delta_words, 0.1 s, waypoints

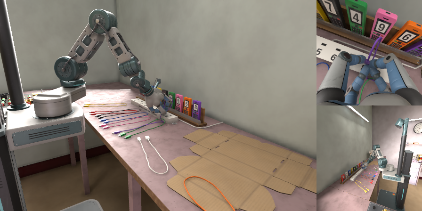R 35 363 1081, 50 74 45, 28 35 -89, 15, tips 0 -25 156, 10 0 150, 0 9 151, -7 0 151. Base. Camera 416, 0 30 95, 100 -1 0

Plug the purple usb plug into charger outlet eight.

R right 2 up 2 away 2 tipaway 0 close 14t500537476i467500471m500464466r535500467 B500500500
